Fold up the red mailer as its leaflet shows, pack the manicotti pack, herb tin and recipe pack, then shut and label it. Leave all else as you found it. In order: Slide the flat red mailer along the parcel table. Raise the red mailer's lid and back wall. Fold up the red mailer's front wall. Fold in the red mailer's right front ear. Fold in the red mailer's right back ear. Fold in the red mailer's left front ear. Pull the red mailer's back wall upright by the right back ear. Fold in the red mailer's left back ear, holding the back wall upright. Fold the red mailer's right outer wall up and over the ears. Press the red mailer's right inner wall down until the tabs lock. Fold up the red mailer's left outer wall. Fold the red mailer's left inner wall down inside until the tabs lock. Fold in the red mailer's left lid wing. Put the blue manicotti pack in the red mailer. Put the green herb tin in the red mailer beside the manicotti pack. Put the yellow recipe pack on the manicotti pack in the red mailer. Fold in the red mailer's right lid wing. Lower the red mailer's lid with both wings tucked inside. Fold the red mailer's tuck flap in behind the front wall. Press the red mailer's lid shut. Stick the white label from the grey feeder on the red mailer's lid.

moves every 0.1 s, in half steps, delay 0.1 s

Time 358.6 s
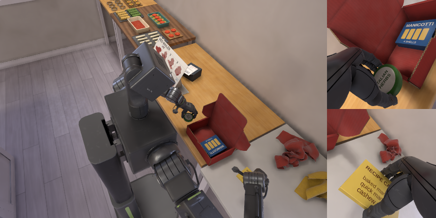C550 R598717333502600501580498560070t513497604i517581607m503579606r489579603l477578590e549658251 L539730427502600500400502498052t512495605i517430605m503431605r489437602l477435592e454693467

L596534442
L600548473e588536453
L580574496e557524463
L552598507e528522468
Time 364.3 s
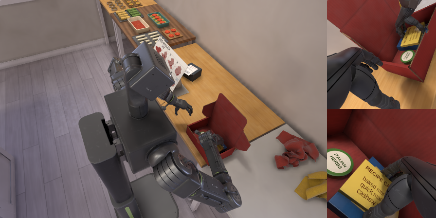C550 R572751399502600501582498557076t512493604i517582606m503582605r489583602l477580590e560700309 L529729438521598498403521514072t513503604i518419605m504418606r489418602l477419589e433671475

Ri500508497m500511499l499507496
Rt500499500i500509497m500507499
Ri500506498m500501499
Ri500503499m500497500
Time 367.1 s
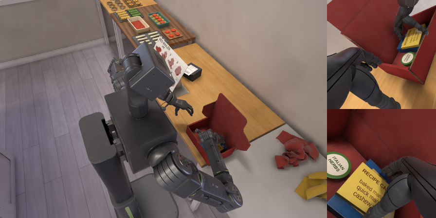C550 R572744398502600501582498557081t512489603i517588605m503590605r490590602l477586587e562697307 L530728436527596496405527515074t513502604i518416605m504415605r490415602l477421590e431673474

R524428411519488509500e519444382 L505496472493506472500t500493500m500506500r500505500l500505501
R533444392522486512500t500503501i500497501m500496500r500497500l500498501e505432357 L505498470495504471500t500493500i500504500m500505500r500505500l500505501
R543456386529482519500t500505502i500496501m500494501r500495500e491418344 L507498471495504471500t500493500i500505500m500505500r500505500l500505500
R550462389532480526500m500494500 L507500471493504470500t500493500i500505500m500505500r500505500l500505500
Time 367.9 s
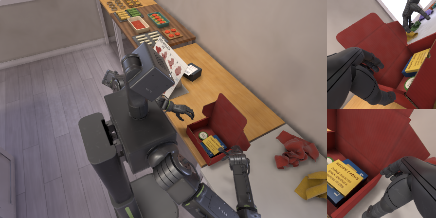C550 R585727368474592529569496572073t513496605i517581607m503584605r490584602l477582589e560670266 L534728426557581485421558517048t513488604i518428605m504427605r490426602l477434592e423689460

R574480440537490533500t500513501i500499500m500496500 L523506459494504475500t500497500i500505500m500505500r500505500l500505500
R576482451540492536500t500498499i500501499m500501500 L529508452493504472500t500497500i500505500m500505500r500505500l500505500
R579490478543500534500 L536512444493506472500t500497500i500505500m500505500r500505500l500505500
R586498505541510534500 L541514440493506472500t500497500i500505500m500505500r500505500l500505500
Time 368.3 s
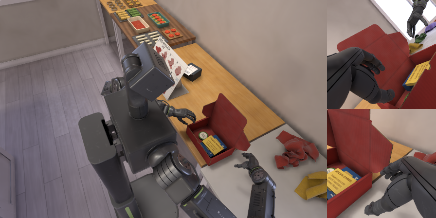C550 R598723358454576546566494575068t513502606i517582606m504582605r490584602l477583589e559673265 L539728419569570481432571517038t513484604i518434605m504433605r490432602l477440592e423701448

R591508537537524533500m500501500 L543514439493506472500t500497500i500505500m500505500r500505500l500505500
R591514559531532532500 L543514441493506472500t500497500i500505500m500505500r500505500l500505500
R591520573527536531500 L541512440493506470500t500497500i500505500m500505500r500505500l500505500
R586520576525538531500e526546604 L539512440493506472500t500496500i500505500m500505500r500505500l500505500
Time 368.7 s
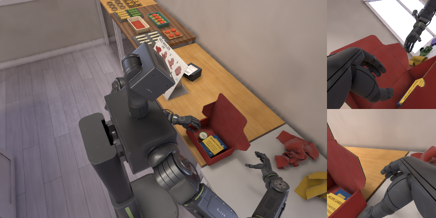C550 R614724365449554567576493564076t513495604i517584605m503584605r490584602l477583589e562684280 L547731408579557476445582516029t513481604i518440605m504439605r490439602l477446592e430712433

R563514558518528524500 L528508454496504479500i500505500m500505500r500505500l500505500
R532508534 Lt500496500i500505500m500505500r500505500l500505500
L503500492t500496500i500506500m500505500r500505500l500505500
Lt500496500i500506500m500505500r500505500l500505500
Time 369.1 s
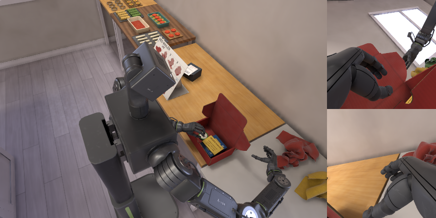C550 R624726374453541579585498552076t513495604i517584605m503584605r490584602l477583588e565688290 L552732401584547473455588515019t513477604i518446605m504445605r490445602l477452592e434716425

Lt500496500i500506500m500505500r500505500
R498498502500502500500 Lt500496500i500506500m500505500r500505500
R498498502 Lt500496500i500506500m500505500r500505500
L498500502t500496500i500506500m500505500r500505500
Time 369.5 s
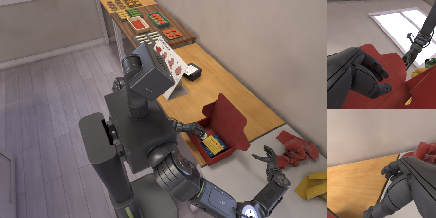C550 R624726374454541579586498551076t513495604i517584605m503584605r490584602l477583588e565688290 L552732401584547473455588515008t513473604i518453606m504451605r490451602l477456592e434716426

L497500504t500495500m500505500r500505500
Lt500495500m500505500r500505500
L497500504t500495500
Lt500495500
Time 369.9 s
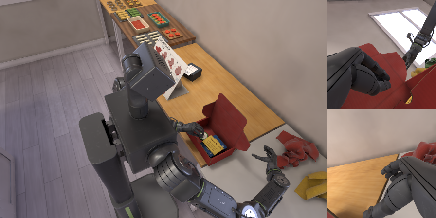C550 R624726374454541579586498551076t513495604i517584605m503584605r490584602l477583588e565688290 L552732401584547473455588515000t513468605i518457606m504457605r490457602l477456592e434716426

Lt500492497i500505498m500502499
Lt502479490i499512495m500506497
R493498507 L498504500t502484493i499510496m500505498
R482498523 L496514499t501495498i499504498m500502499
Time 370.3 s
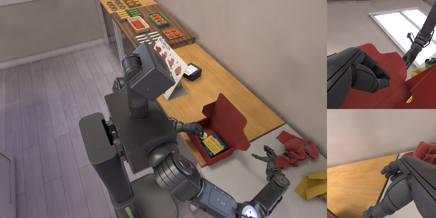C550 R624726374454541579586498551076t513495604i517584605m503584605r490584602l477583588e565688290 L552732402584547473455588515000t512462603i519458605m504459605r490458602l477456592e434716426

R468498541 L496524501t501500500i498502499m500501500
R460498552500500498500 L496530501t501498500
R463498548 L498534502
R474498530 L498534502m500500499e508508477
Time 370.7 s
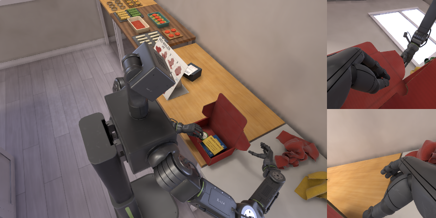C550 R620726381454541579586497551076t513495604i517584605m503584605r490584602l477583588e564689290 L552736402584547473455588515000t512465604i518457605m503459605r490458602l477456592e435717424

R480498511500498498500 L498530502t500497498m500501499e508508479
R471496493503500492500 Le504506487
R456496484506500489500
R444498482507500485500
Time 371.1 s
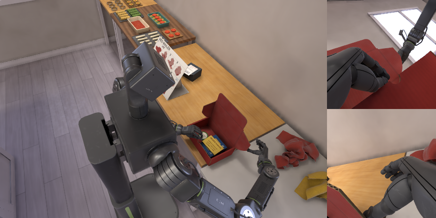C550 R615726383455541579586495551076t513496604i517584605m503584605r490584602l477583588e562690287 L552740402584547473456588515000t512459602i518455606m503457605r490458602l477456592e435718422

R441498487506500487500 Lt500503501i500505499
R438496495506498489500t500498500
R438490503505498493500t500497500e478502466
R441484512502498498500 Lt500503500
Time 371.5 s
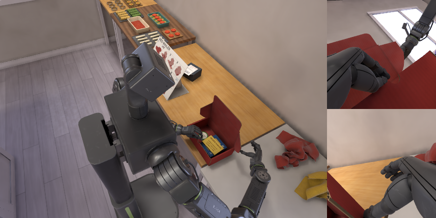C550 R606725381459542581585486551073t511498605i517584605m503584605r490584602l477583588e556692279 L552740402584547473455588515000t512459602i519455606m503457605r490458602l477456592e435718422

R447474523497500506500t502502500i500495500m500496500r500496500l500496502 L500508500
R454462541493500517500t502502499m500495500
R465456549490500521500i500495500m500495500r500496500l500496502 Lt500504501
R476464542493500517500t503502500i500495500m500495500r500496500l500496502 Lt500504501i499504499
